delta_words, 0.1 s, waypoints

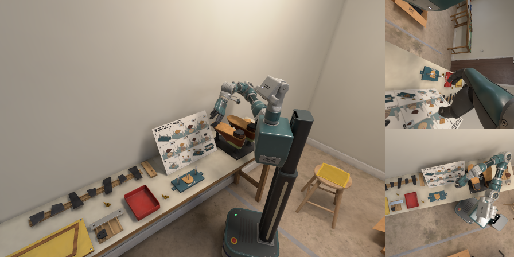R 126 639 1103, -59 81 1, 6 5 -100, 67, tips 15 6 125, 24 88 126, 6 88 125, -10 40 66, -22 39 60. Base. Camera 937, 1 53 85, 100 -1 0

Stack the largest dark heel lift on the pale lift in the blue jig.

R right 46 up 55 away 68 tipaway 1 cw 11 tipleft 12 open 1t500501500i500500500m500501500r500500500l501500500 B500500500
